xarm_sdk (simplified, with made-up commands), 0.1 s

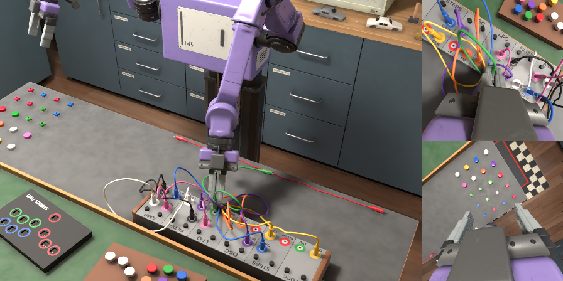R 355 -475 244, 39 -18 -90, -43 -90 0, 94. L 593 285 82, 54 19 -82, 34 -94 0, 10. Base. Camera 1394 691 972, -70 -37 -62, -46 89 0
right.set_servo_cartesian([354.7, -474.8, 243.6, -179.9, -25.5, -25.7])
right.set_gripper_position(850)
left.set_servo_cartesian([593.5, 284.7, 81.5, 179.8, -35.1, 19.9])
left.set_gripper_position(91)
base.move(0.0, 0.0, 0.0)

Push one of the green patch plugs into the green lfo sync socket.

right.set_servo_cartesian([354.7, -474.5, 243.8, -179.9, -25.5, -25.7])
left.set_servo_cartesian([594.1, 285.0, 75.3, 179.8, -35.1, 19.8])
left.set_gripper_position(0)
base.move(0.1, 0.0, 0.0)
